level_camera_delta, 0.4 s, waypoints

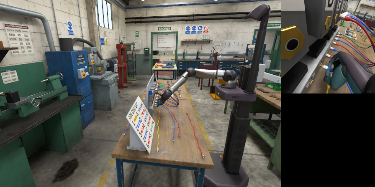R 168 650 1543, -41 91 5, 12 0 99, 1, tips 18 35 105, 18 58 108, 7 46 62, -10 43 56, -22 41 51. Base. Camera 709, -1 31 95, 100 2 0

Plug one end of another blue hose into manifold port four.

R483498500500501501499t503523485i506477482m500500500r500500500l500500500 B500500500
